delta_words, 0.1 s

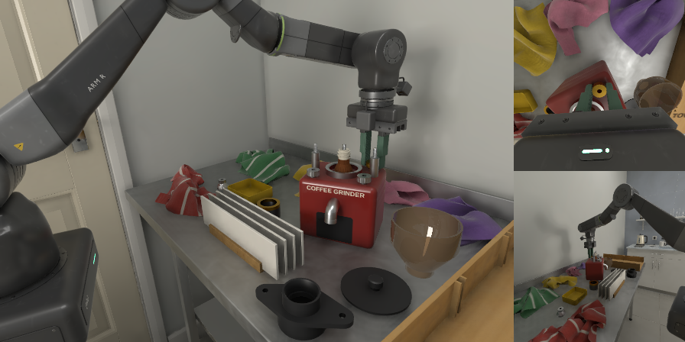R 235 239 656, 0 100 0, 62 0 -79, 25. Base. Camera 396, -2 35 94, 100 7 0

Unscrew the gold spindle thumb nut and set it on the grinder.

R left 1 down 3 tipaway 0 close 9 B500500500
